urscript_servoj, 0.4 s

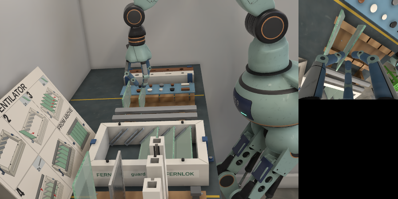R joints 8 20 110 2 42 -171, 432 -62 117, -1 0 -100, -95 32 1, 20, tips 0 -18 147, 16 9 147, -16 9 147. Torso joints 265. Base. Camera 617 1056 586, -17 -89 -43, -97 22 -8
servoj([0.1391, 0.3450, 1.9261, 0.0309, 0.7347, -2.9795])
rq_move(219)
set_thumb([0.000, -0.018, 0.147])
set_index([0.016, 0.009, 0.147])
set_middle([-0.016, 0.009, 0.147])
set_torso([0.265])
set_base([0.000, 0.000, 0.0000])

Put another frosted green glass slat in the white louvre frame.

servoj([0.1368, 0.3566, 1.9311, 0.0270, 0.7163, -2.9747])
rq_move(218)
set_base([0.000, 0.000, -0.0002])
